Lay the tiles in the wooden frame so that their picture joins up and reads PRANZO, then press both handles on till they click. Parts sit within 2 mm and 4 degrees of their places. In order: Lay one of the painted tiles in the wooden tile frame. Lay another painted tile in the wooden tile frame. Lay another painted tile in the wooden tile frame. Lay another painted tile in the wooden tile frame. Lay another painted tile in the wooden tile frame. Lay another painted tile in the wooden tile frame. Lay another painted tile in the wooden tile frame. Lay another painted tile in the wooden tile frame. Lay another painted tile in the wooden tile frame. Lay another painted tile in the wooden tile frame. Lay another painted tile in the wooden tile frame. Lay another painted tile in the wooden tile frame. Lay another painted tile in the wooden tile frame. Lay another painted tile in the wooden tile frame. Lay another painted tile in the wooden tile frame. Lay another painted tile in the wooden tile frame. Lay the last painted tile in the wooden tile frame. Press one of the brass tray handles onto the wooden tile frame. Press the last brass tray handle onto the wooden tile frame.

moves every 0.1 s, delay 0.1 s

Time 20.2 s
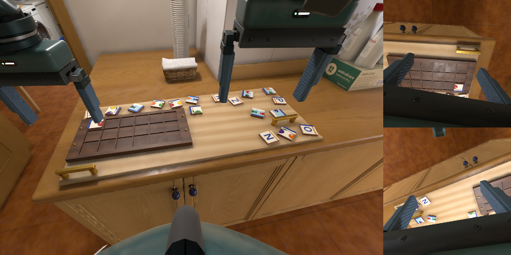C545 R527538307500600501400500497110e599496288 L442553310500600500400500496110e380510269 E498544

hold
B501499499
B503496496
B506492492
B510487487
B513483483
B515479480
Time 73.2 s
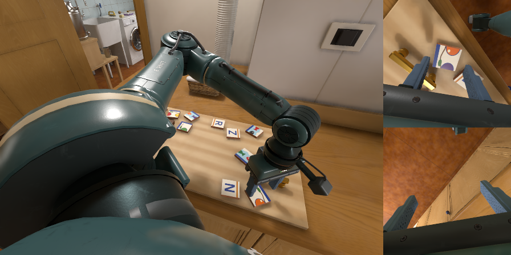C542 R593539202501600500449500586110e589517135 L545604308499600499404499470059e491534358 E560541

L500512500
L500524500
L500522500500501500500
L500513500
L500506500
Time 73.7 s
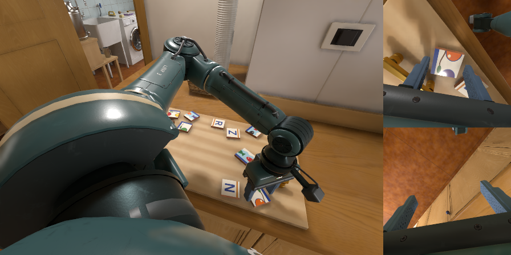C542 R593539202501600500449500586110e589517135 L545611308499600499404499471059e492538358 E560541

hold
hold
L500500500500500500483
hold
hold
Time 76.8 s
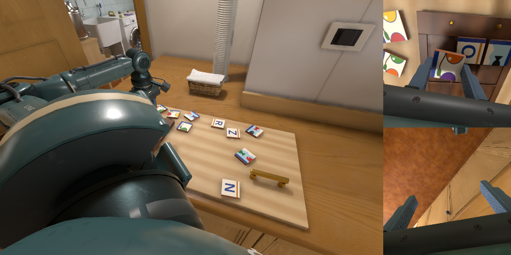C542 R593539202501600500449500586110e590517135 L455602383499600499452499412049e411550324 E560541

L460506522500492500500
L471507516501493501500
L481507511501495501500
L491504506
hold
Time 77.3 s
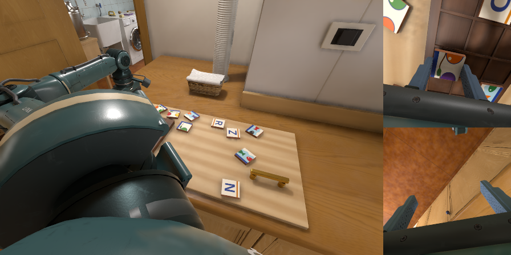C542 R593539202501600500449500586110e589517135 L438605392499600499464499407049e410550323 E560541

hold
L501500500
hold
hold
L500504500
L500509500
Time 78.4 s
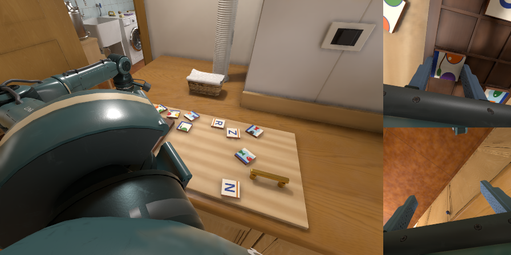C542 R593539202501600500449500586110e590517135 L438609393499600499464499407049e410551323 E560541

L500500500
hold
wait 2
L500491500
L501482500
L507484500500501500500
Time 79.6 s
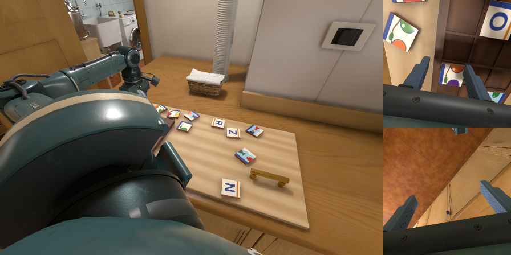C542 R593539202501600500449500586110e590517135 L449603394499600500456499410059e413550328 E560541

L556500505500512500500e525492529
L557500505500512500500e528490529
L556500505500512499500e531491528
L555500505500513499500
L549499505500511499500
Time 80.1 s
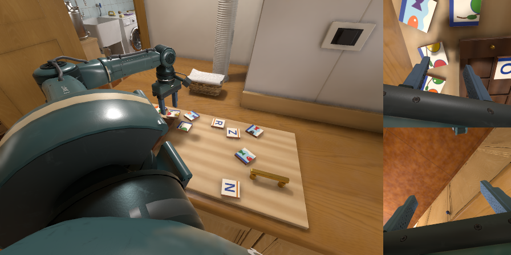C542 R593539202501600500449500586110e589517135 L479603397499600500437499422059e427545343 E560541

L541500504500509500500
L530501503500507500500
L519503502500505500500
L509503501
L503501500
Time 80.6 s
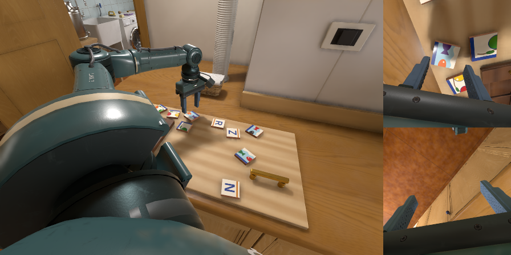C542 R593539202501600500449500586110e589517135 L499604399498600500425498434059e441541352 E560541

hold
L500500500
L500502500
L500512500
L499522500
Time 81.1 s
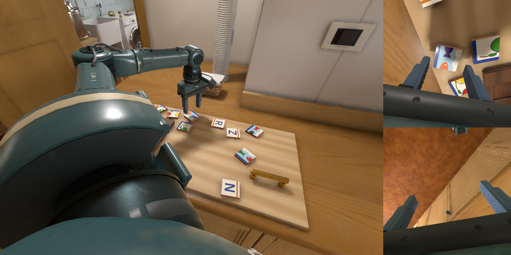C542 R593539202501600500449500586110e589517135 L500605399499600500425499434059e442541352 E560541

L499521500
L500514500
L500506500
hold
hold
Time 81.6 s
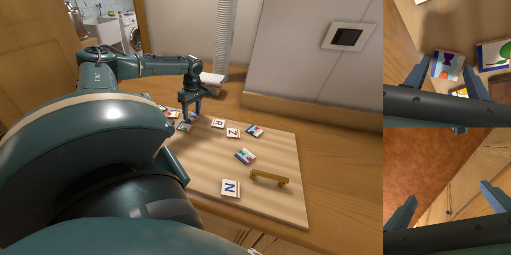C542 R593539202501600500449500586110e589517135 L499613399499600500425499434059e443541353 E560541

L500500500500500500483
hold
hold
hold
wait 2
L500488500
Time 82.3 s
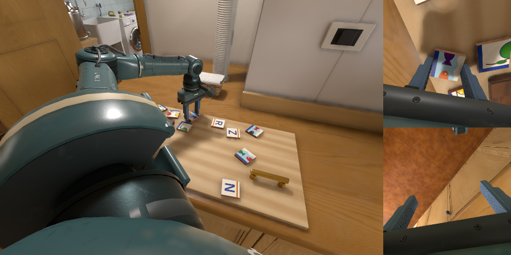C542 R593539202501600500449500586110e589517135 L499613399499600500425499434049e443541353 E560541

L499477500500501500500
L494476499500505500500
L486481497500510500500
L476489495500518500500
L468496493500525499500
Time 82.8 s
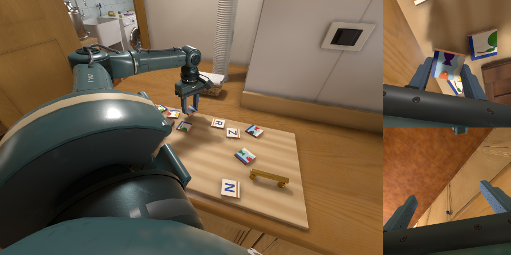C542 R593539202501600500449500586110e589517135 L496604398499600500420499440049e439541351 E560541

L460499491500532500500e469512478
L453500490500537500500
L450501489500539500500
L450500489500539501500
L450500489500540501500e474509471
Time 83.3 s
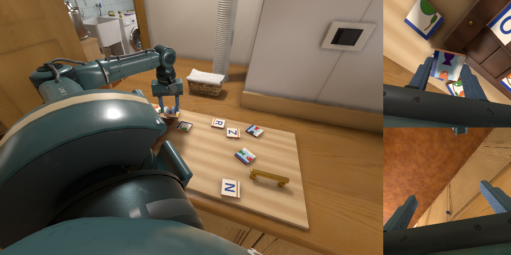C542 R593539202501600500449500586110e590517135 L477602394500600500401500488049e422547339 E560541

L451500489499539500500
L451500489500539500500
L450500489500539501500
L451500489500539501500e483501471
L451500489500540500500e485502471
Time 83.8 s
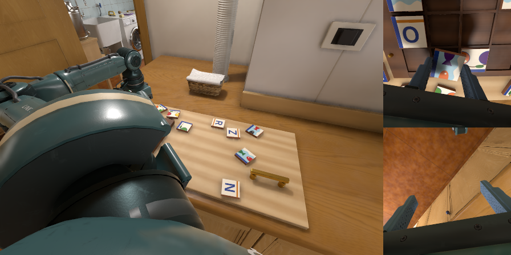C542 R593539202501600500449500586110e590517135 L450602387499600500419499558049e409549322 E560541

L451500490500539500500e487501472
L450501489500540501500
L450500489500540501500
L452500490500539500500
L457500491500535500500
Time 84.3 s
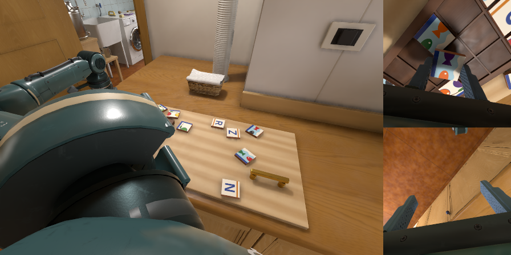C542 R593539202501600500449500586110e590517135 L423603381499600500479500598049e403549307 E560541

L464500492500529501500
L474503494500522501500e498503492
L483506496500515500500e499505495
L492505499500507500500
hold
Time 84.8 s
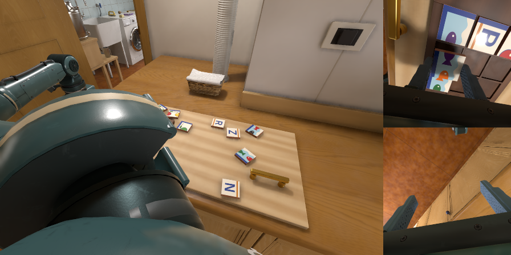C542 R593539202501600500449500586110e590517135 L403604377499600500534500594049e401548301 E560541

L500500500
hold
hold
L500505500501500500500
L499509499
L499509499
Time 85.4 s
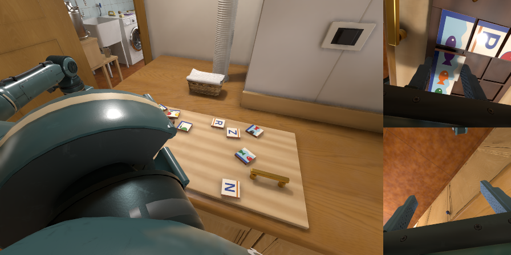C542 R593538202501600500449500586110e590517135 L402604377498600500535500594049e401548301 E560541

L500507500
L500505501
L500503500500500500510
hold
hold
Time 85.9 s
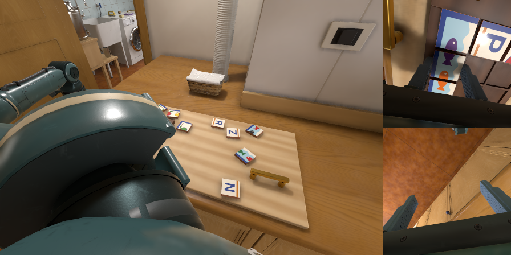C542 R593538202501600500449500586110e589517135 L402608377498600501535500594050e401549301 E560541

hold
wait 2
L500490500
L501482500
L508485499500499500500
L516494500500497500500
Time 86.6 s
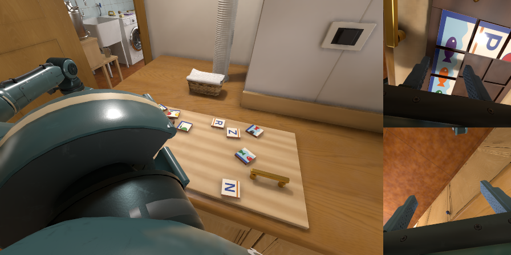C542 R593538202501600500449500586110e590517135 L402604377499600501535499594059e401548301 E560541

L528499500500494500500
L539500499499492500500
L551500499499490500500e503505509
L558500499500489500500
L560500500500488500500
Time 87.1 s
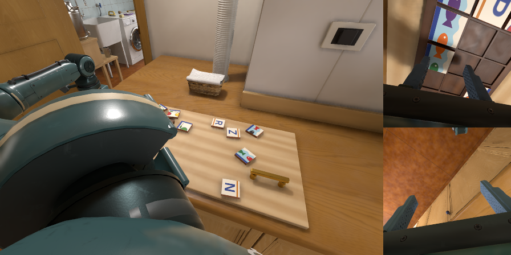C542 R593538202501600500449500586110e590517135 L416603376498600501526500597059e401548303 E560541

L561500499500488499500e509503524
L561500499500488499500e511503527
L560500499499488499500e514501531
L561500499499487499500e518500535
L562500499500487500500e521497537
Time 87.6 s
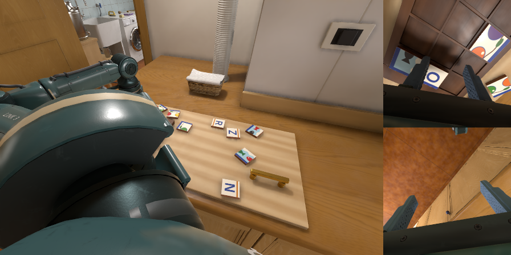C542 R593539202501600500449500586110e590517135 L452603376498600501502499600059e406549317 E560541

L562500499500487500500e526496539
L560500499500488499500
L560499499500488499500
L560500499500488500500
L560500499500488500500
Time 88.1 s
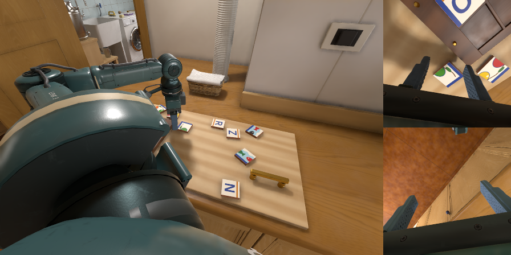C542 R593539202501600500449500586110e590518135 L486604376499600501479499598059e421546338 E560541

L562500499500487499500
L562499499500487499500
L562499499500488500500
L560500499500488500500
L560500499500488499500
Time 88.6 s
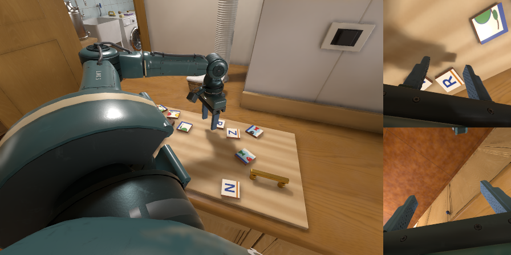C542 R593539202501600500449500586110e589518135 L519604375498600500457499590059e448539355 E560541

L561500499500488499500e558491510
L560499499500488499500
L553498499500489500500
L544500499500492500500
L532502500500494499500
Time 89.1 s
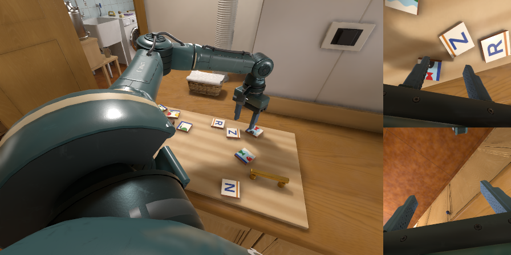C542 R593539202501600500449500586110e589517135 L551603375498600500438499578059e479536360 E560541

L521504500500496499500
L510503500
hold
L500500500
hold
L500502500
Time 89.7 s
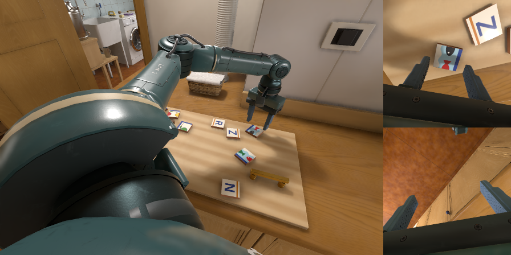C542 R593539202501600500449500586110e590517135 L561604375499600499433500574059e489537359 E560541

L500512500
L499522501
L499521501e504506500
L500514500e503501499
L500506499e501501500
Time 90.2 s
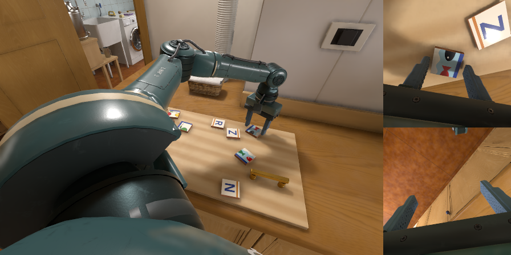C542 R593539202501600500449500586110e589518135 L561612375499600499433500574059e490539359 E560541

Le500500500
hold
L500500500500500500483
hold
hold
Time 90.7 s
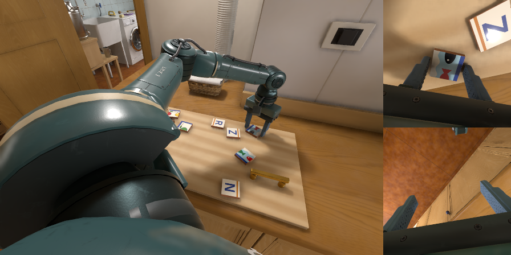C542 R593538202501600500449500586110e590517135 L561613375499600500433500574055e491539359 E560541

hold
hold
hold
L500488500
L499477500500499500500
L493475499500496500500
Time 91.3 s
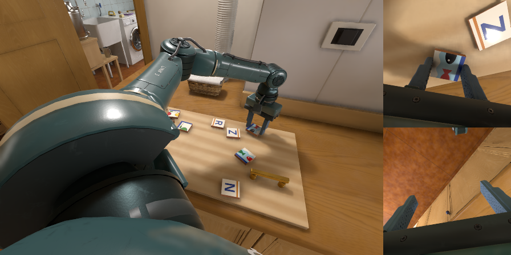C542 R593539202501600500449500586110e589517135 L561610375499600500433500574049e490538359 E560541

L484480498500492500500
L471488498500486500500
L460496497500481500500
L450500495500476500500
L442500494500472501500
